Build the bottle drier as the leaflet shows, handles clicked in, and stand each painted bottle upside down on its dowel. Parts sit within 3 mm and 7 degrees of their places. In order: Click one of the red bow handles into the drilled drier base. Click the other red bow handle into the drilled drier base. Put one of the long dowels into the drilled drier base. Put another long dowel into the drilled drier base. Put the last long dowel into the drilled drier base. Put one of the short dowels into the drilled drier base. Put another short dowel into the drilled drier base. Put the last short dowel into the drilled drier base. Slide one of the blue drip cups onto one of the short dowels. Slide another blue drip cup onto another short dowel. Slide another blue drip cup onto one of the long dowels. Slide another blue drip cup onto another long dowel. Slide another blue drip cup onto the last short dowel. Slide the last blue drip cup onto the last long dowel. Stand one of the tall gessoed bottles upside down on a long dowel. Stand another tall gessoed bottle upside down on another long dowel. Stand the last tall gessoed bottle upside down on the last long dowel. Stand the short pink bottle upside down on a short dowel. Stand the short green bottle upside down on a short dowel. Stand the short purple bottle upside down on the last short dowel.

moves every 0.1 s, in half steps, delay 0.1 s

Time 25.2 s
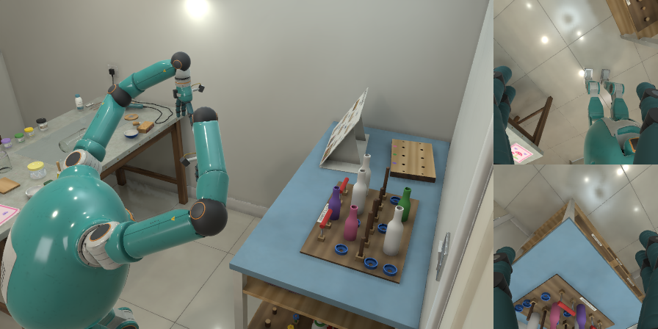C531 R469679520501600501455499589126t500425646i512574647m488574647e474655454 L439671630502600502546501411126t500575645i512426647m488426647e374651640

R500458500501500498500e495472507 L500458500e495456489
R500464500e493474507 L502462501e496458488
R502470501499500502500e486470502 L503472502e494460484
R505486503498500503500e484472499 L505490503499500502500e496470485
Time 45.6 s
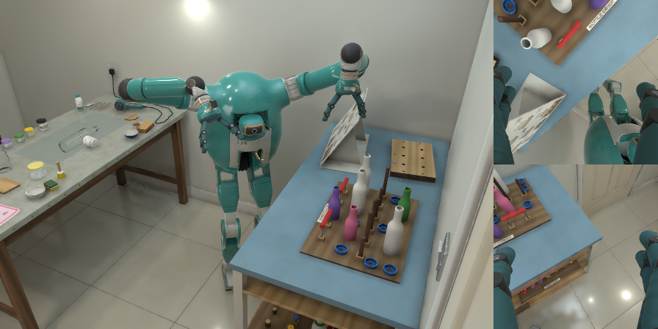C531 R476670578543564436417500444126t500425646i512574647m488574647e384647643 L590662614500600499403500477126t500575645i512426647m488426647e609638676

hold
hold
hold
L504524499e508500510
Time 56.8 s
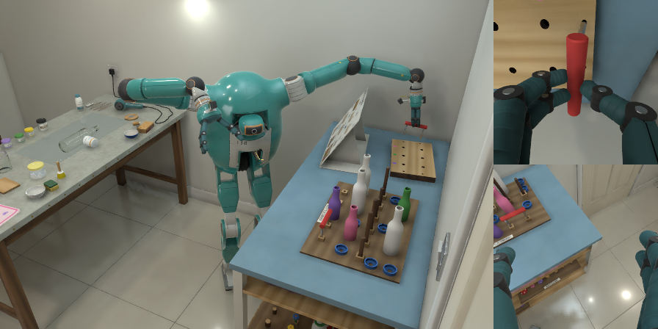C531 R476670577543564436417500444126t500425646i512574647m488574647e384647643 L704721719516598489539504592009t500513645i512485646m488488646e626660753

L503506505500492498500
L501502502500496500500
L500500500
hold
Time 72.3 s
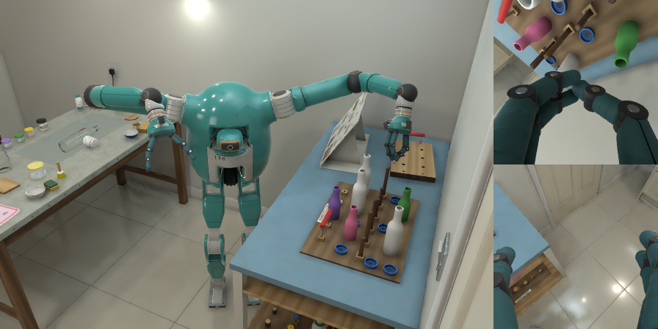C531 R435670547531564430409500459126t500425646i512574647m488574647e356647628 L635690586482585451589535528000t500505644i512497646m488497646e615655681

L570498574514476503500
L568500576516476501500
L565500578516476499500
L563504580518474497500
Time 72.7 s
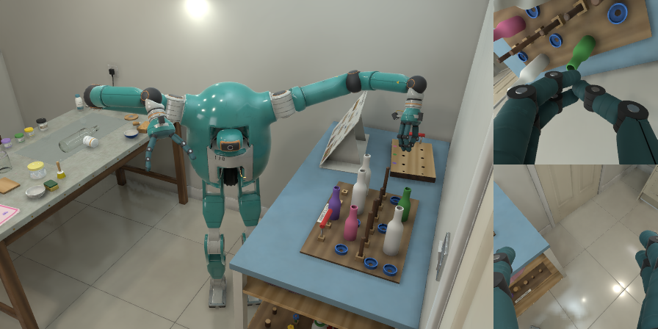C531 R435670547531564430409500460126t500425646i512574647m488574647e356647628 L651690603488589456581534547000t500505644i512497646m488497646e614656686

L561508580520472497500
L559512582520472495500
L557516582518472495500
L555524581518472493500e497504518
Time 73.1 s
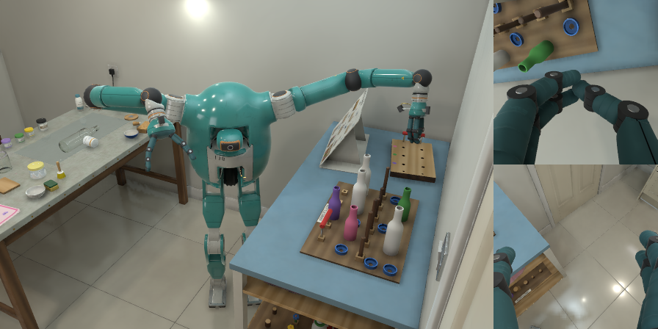C531 R435670547531564430409500460126t500425646i512574647m488574647e356647628 L665691621498595468570525567000t500505644i512497646m488497646e614655689

L551532579521470491500e497506518
L548542575519468491500e497504520
L542554571517470491500
L534570560513472491500i500501500
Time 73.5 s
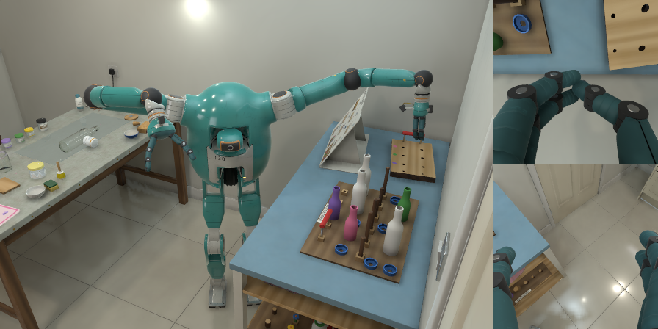C531 R435670547531564430409500460126t500425646i512574647m488574647e356647628 L676699639509598482553511584000t500505644i512497646m488497646e613656693

L527580548511472491500
L516578533506476492500m500501500
L507570516502484494500t500499500e501510510
L504554508500490498500e502512504
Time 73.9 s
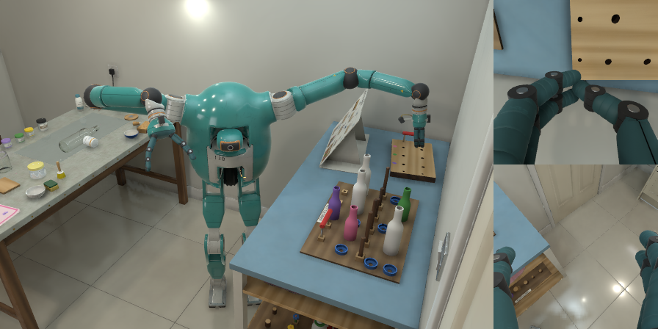C531 R435670547531564430409500460126t500425646i512574647m488574647e356647628 L682715650517598493535501594000t500505644i512497646m488497646e612656697

L502538502
L500522500500498500500
L498510500
hold
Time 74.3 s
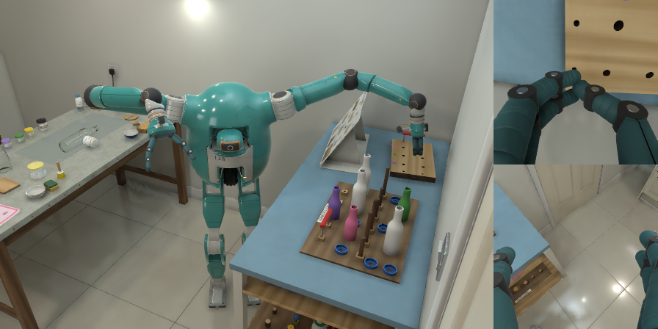C531 R435670547531564430409500460126t500425646i512574647m488574647e356647628 L683724651518598494530500595000t500505644i512497646m488497646e612658698

L500500500
hold
hold
L500488500500504500500
L496478498502510500500t500505501i500494501m500495501
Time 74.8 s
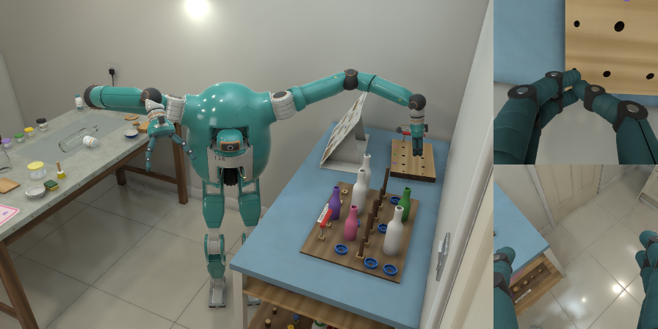C531 R435670547531564430409500460126t500425646i512574647m488574647e356647628 L683725651518598494530500595000t500505644i512497646m488497646e612658698

L487472489502518502500t500516501i500483501m500484501
L475470476502524504500t500522501i500478501m500479501
L460468464504530506500i500481500m500481500
L445468451504534508500t500510500m500488500
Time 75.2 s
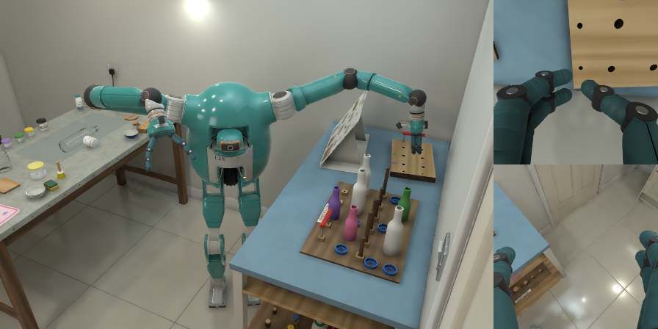C531 R435670547531564430409500460126t500425646i512574647m488574647e356647628 L680719648516598493542500591016t500518645i512484647m488485647e612657698

L433468440503536510500e500500494
L426470435501536510500e505502490
L422470433500534508500e505500486
L422474433500532508500e505498482
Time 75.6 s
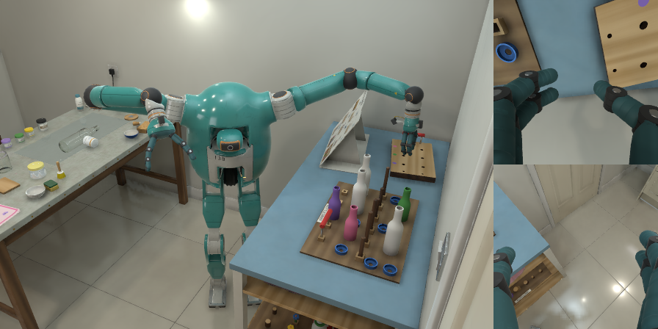C531 R435670547531564430409500460126t500425646i512574647m488574647e356647628 L666712636508599492565501576038t500528645i512473647m488474647e612657697

L422476431500530508500e506498474
L420474431500528506500e506496472
L420478433500528506500
L420476433498528506500
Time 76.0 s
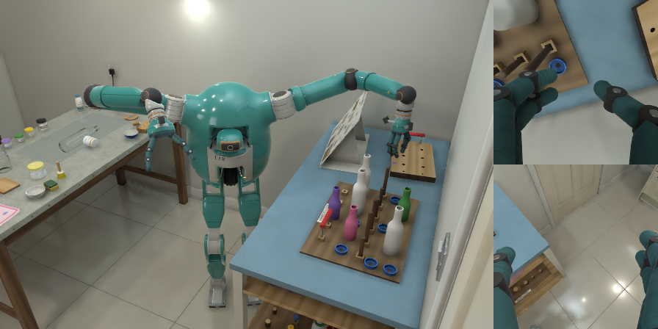C531 R435671547531564430409500460126t500425646i512574647m488574647e356647628 L648706621502600491580504559038t500528645i512473647m488473647e613656692

L420480433498528504500
L420480431496528504500
L420480431496526504500
L420482433496526502500
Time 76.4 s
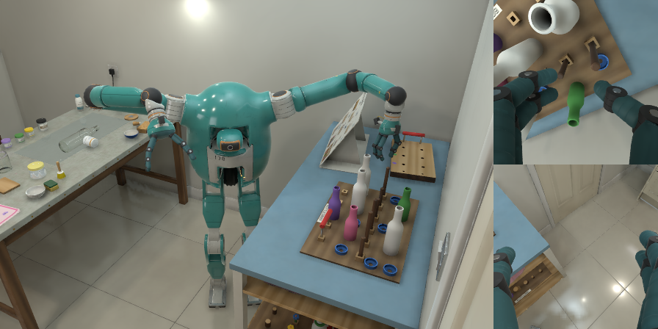C531 R435670547531564430409500460126t500425646i512574647m488574647e356647628 L631701606497599489591508540038t500528645i512473647m488473647e614655684

L420482435496526502500
L418484433496528500500
L418486433496528500500
L418488433496526500500
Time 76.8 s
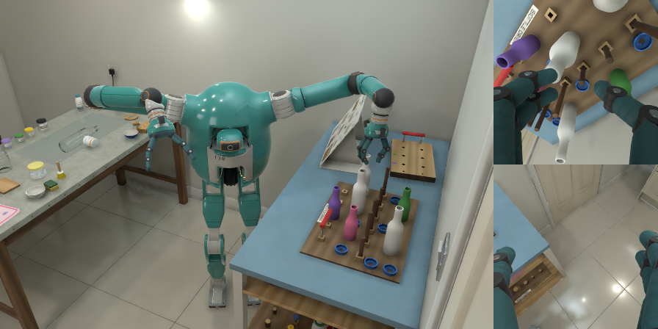C531 R435670547531564430409500460126t500425646i512574647m488574647e356647628 L615697593494599487597509524038t500528645i512473647m488473647e614653672

L418492433494526498500
L418496433494528498500e482488435
L418502435494530496500
L416510433494530496500
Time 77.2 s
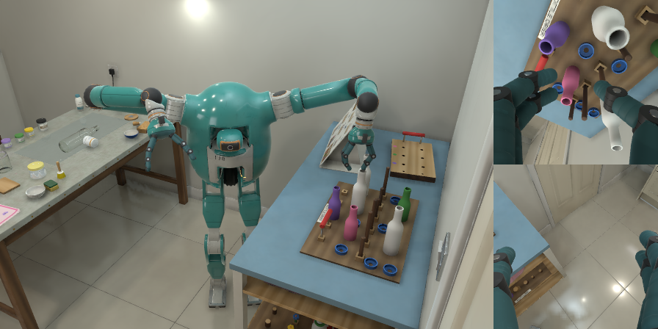C531 R435670547531564430409500460126t500425646i512574647m488574647e356647628 L595695576492599486600508500038t500528645i512473647m488473647e611651657

L420526437494532496500
L425540439494534496500
L437558450494532496500
L450574461494530498500
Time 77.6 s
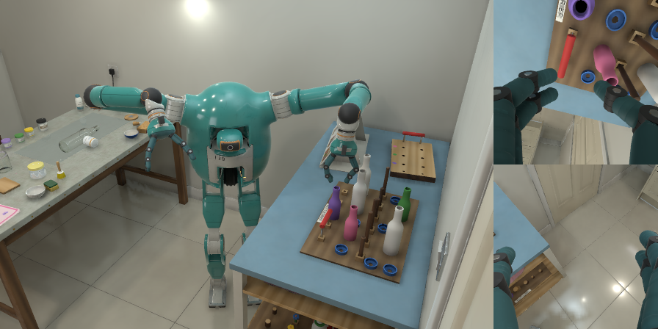C531 R435670547531564430409500460126t500425646i512574647m488574647e356647628 L577700562493598484597503475038t500528645i512473647m488473647e606651641

L469578476494526498500e493518478
L485574489494518500500
L494558498496510500500
L500540500
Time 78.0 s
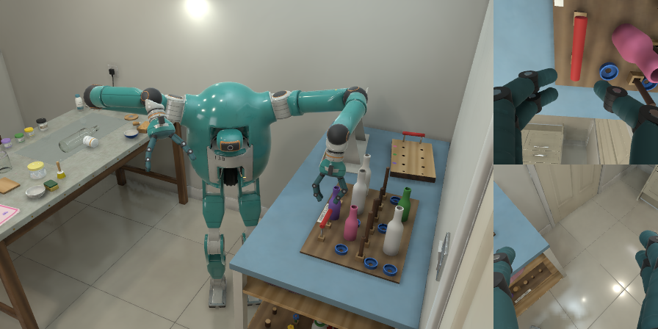C531 R435670547531564430409500460126t500425646i512574647m488574647e356647628 L569716556491598482590500457038t500528645i512473647m488473647e604656635

L500522500500502500500
L500510500
hold
hold
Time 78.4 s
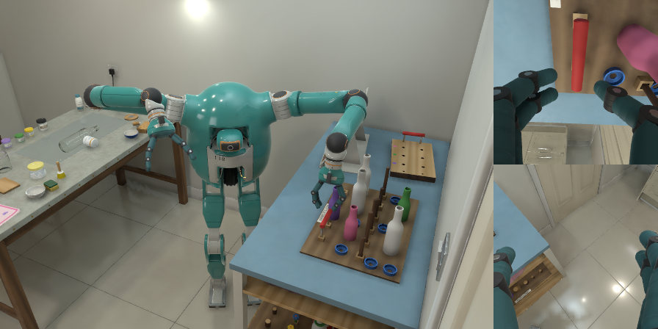C531 R435670547531564430409500460126t500425646i512574647m488574647e356647628 L569722556491598481589500455038t500528645i512473647m488473647e604658634

hold
L502518502
L502538502
L502546502
L500546500
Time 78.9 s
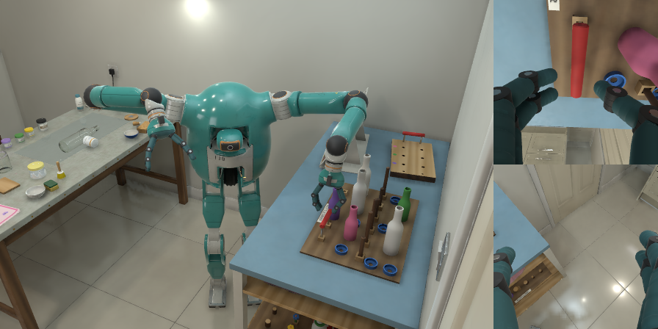C531 R435670547531564430409500460126t500425646i512574647m488574647e356647628 L569727556491598481589500455038t500528645i512473647m488473647e604659634

L500538500
L500528500t500496500i500504500m500505500
L500514500t500495500i500505500m500506500
L502504500t500495500i500505500
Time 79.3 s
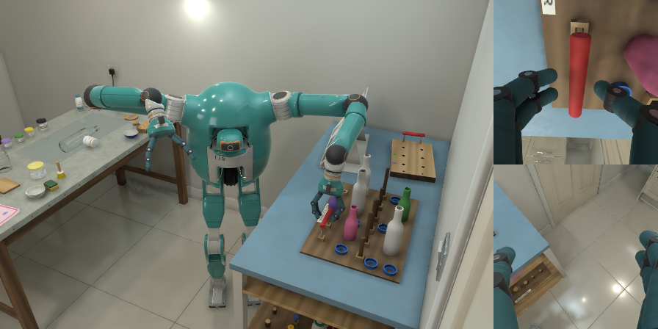C531 R435670547531564430409500460126t500425646i512574647m488574647e356647628 L569735556491598481589500455037t500527645i512473647m488474647e604662633

L504500498t500495500i500505500m500506500
Lt500495500i500505500m500506500
Lt500495500i500505500m500506500
Lt500495500i500505500m500506500
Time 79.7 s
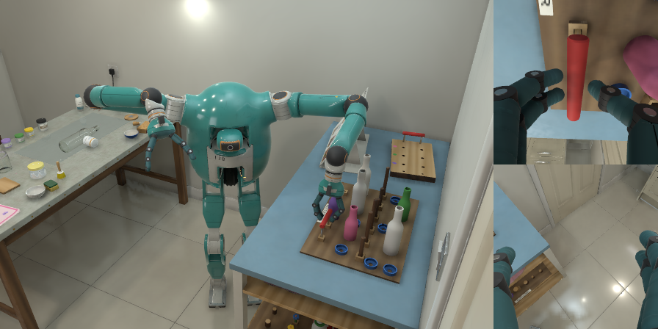C531 R435670547531564430409500460126t500425646i512574647m488574647e356647628 L570735556491598481589500455023t500521645i512480647m488481647e605663633

Lt500495500i500505500m500506500
Lt500498500i500505500m500503500
Lt500501500i500505500m500501499
Lt500498500i500501500m500503499
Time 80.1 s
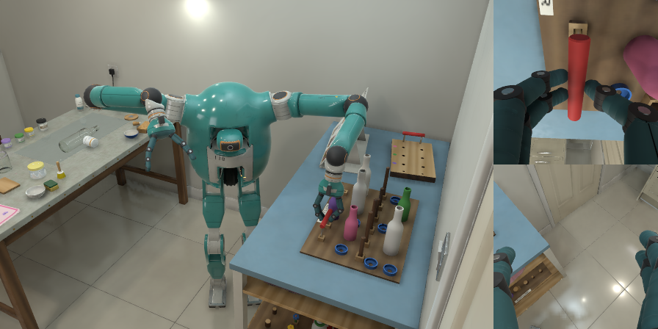C531 R435670547531564430409500460126t500425646i512574647m488574647e356647628 L570735556491598481589500455015t500517646i512484647m488485648e605663633

L502496500t500486495i500508497m500511496
L502482500t500474488i500516493m500519492
L500464500t500468481i500523488m500525487
L500454500t500470482
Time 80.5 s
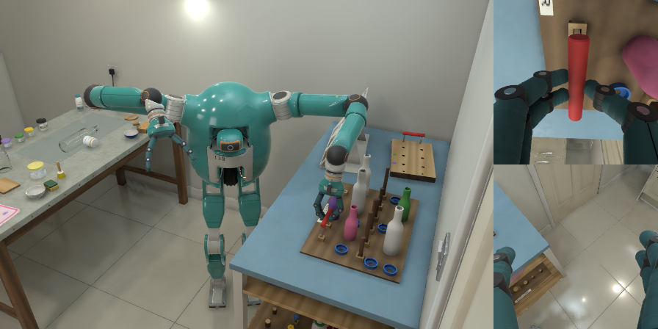C531 R435670547531564430409500460126t500425646i512574647m488574647e356647628 L570734555491598481589500455012t500516646i512486647m488487647e605662633

L500450500t500470483i500524488m500526488
L500436498500496500500
L502420500502494502500e494470504
L508406502502488502500e495464512
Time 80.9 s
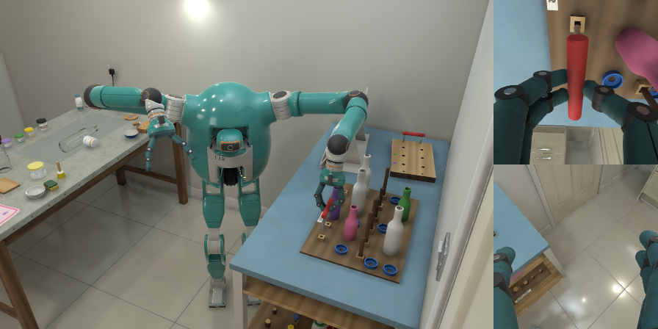C531 R435670547531564430409500460126t500425646i512574647m488574647e356647628 L570722556491598481590500456011t500515645i512486647m488487647e605658635

L516400507502484500500
L529402514504480502500
L541408518504476502500
L553418525502474502500
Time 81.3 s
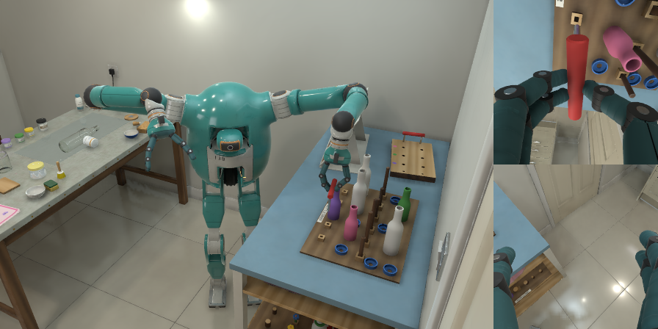C531 R435670547531564430409500460126t500425646i512574647m488574647e356647628 L574701557492598482594502467011t500515645i512486647m488487647e604651638

L564428532502472504500
L576442539502470504500
L581456545504470504500
L585468549504470504500
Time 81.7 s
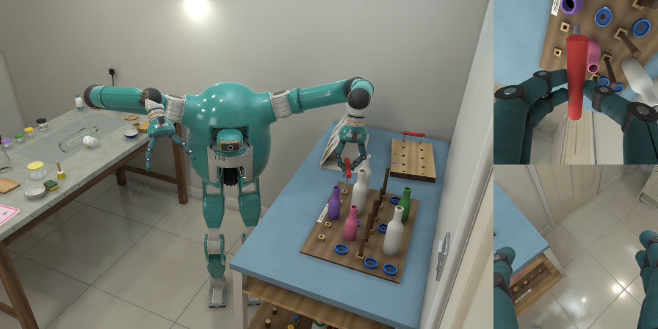C531 R435670547531564430409500459126t500425646i512574647m488574647e356647628 L588685565493598481599505488011t500515645i512486647m488487647e607648645

L587480549502470504500
L589490553502470504500
L589498555504472502500
L587506557504472502500
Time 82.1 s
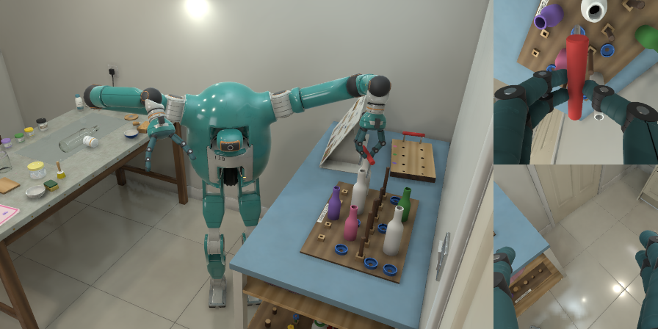C531 R435670547531564430409500459126t500425646i512574647m488574647e356647628 L604680574493598481599509508011t500515645i512486647m488487647e611649656

L587512557502472502500
L585516561502474500500
L583520561504474500500
L578526563504474500500
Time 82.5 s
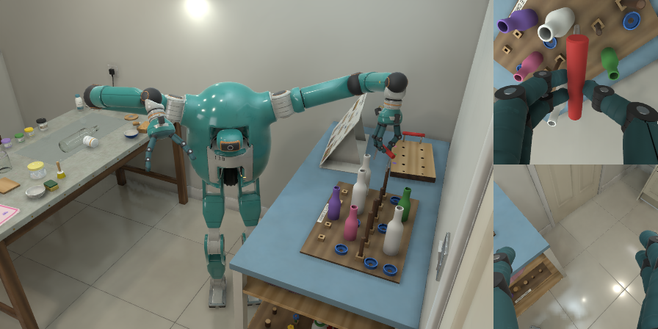C531 R435670547531564430409500459126t500425646i512574647m488574647e356647628 L626682589495598482594510531011t500515645i512486647m488487647e613652667

L576530563502474500500
L574532565502474498500
L572534566504476498500
L570536568504476496500e502514540
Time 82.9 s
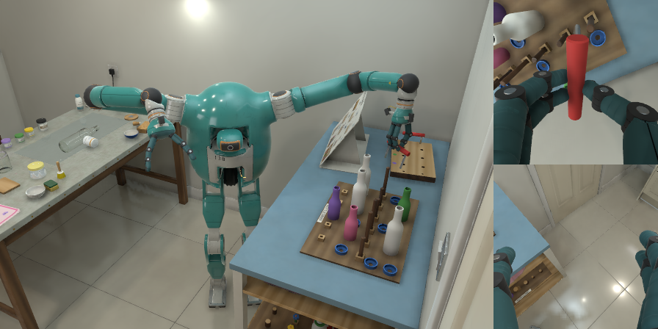C531 R435670547531564430409500459126t500425646i512574647m488574647e356647628 L641688601498599483587510547011t500515645i512486647m488487647e614654677

L568540568502474496500
L564542568502474496500
L564544570504474496500
L562546570502474494500
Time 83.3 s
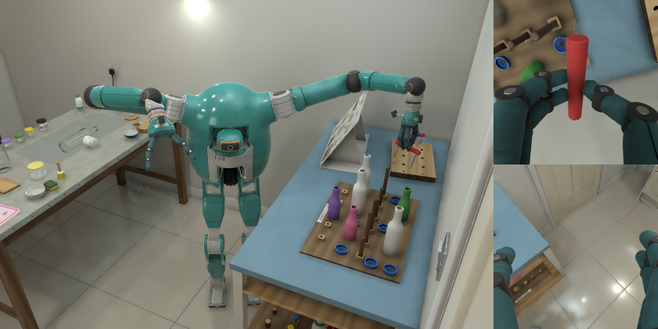C531 R435670547531564430409500459126t500425646i512574647m488574647e356647628 L656697617502599485577507564011t500515645i512486647m488487647e614656686

L558548572502474494500
L556550571502474494500t500471484i500525487m500526487
L554554569502472494500
L550556567502470492500e497512524
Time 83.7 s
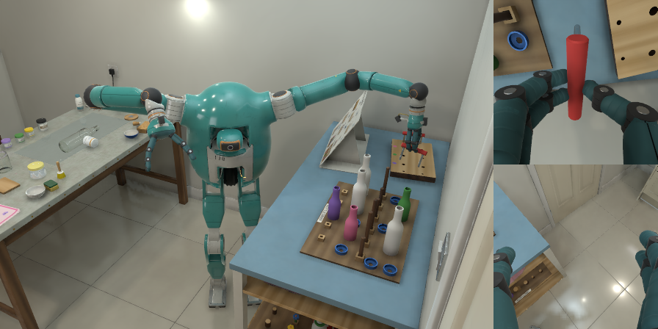C531 R435670547531564430409500459126t500425646i512574647m488574647e356647628 L671709634509599489561503579011t500515645i512486646m488487647e613657693

L546556565500470492500
L537546550498472492500
L524536535500474494500
L511526519500480496500
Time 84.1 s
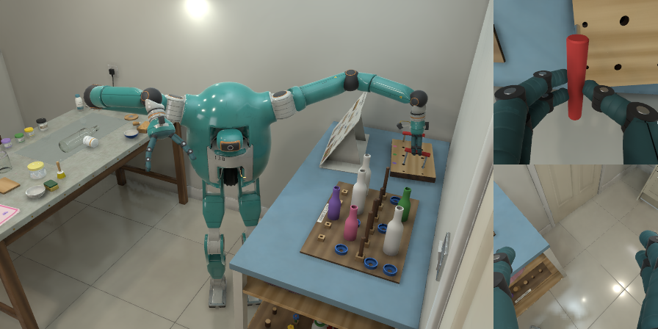C531 R435670547531564430409500459126t500425646i512574647m488574647e356647628 L681721648516598493542500591011t500515645i512486646m488487647e613659697

L506516508500486498500
L502508504500492498500
hold
hold
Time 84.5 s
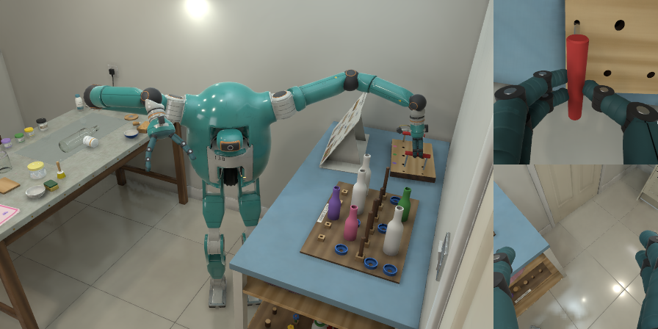C531 R435670547531564430409500460126t500425646i512574647m488574647e356647628 L683725650519598495531499595011t500515645i512486646m488487647e612659698

hold
L498508502498502498500
L496518502496502498500
L496522502496502498500
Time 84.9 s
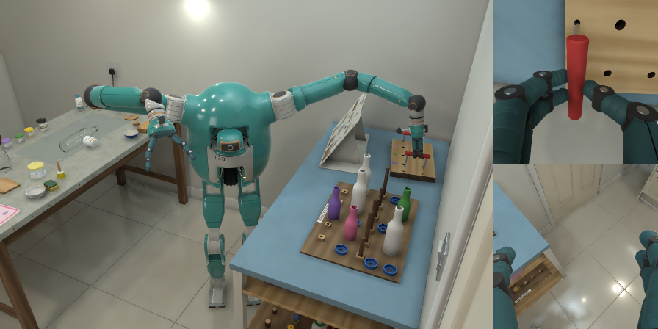C531 R435670547531564430409500460126t500425646i512574647m488574647e356647628 L683726651520598494531499595011t500515645i512486646m488487647e612659698

L496522500498502498500
L498522500
L500520500
L500512500
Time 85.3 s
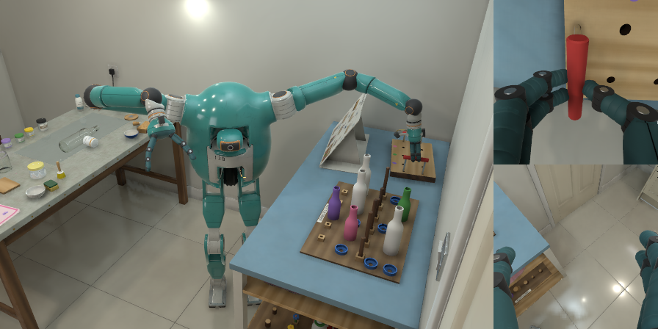C531 R435670547531564430409500460126t500425646i512574647m488574647e356647628 L682731651521597492532501595011t500515645i512486646m488487647e612659700

Le500508504
hold
hold
L500506500
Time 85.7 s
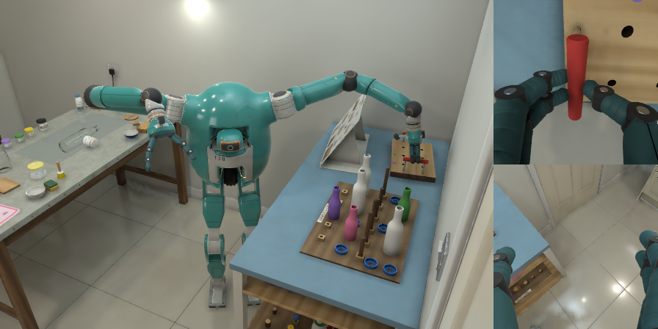C531 R435670547531564430409500460126t500425646i512574647m488574647e356647628 L682732651521597492532501595011t500515645i512486646m488487647e612660700

L500512500
L500516500
L500516500
L500514500
